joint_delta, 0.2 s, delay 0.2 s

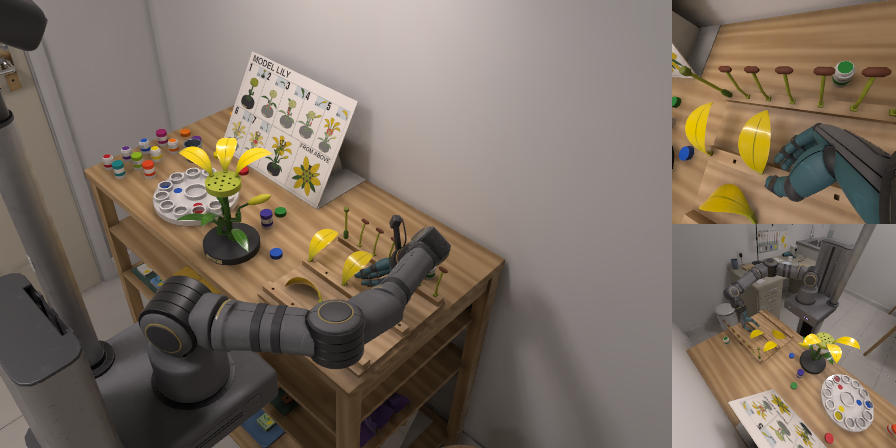R joints 63 86 81 79 131 -78 -138, 483 -22 66, -56 71 -44, 62 0 -78, 18, tips 13 24 104, 18 55 106, 4 55 105. Torso joints 594. Base. Camera -238 -669 1022, 54 55 -64, 71 -70 0

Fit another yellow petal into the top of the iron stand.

R486499498534494532537500t500500500i500500500m500500499 B500500500
